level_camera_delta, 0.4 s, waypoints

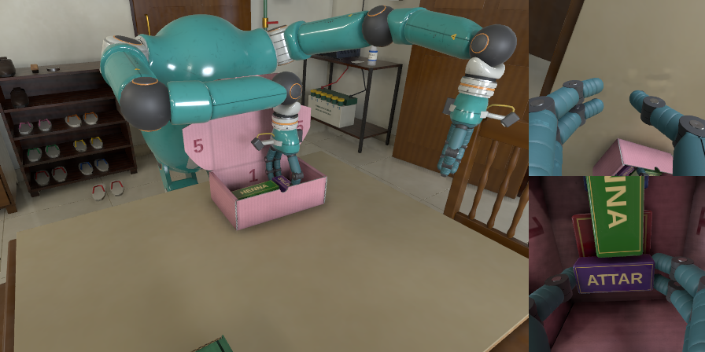R 48 418 771, 0 100 -1, -47 1 88, 69, tips 0 -45 145, 12 41 146, -12 41 147. L 373 314 647, -16 98 -10, -53 -17 -83, 25, tips 0 21 145, 12 -21 147, -12 -21 147. Base. Camera 475, 0 46 89, 100 0 0

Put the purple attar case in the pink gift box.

R500500500500500500509t500494500i500504500m500505501 L500500500500500500501t500500500i500500500m500500500
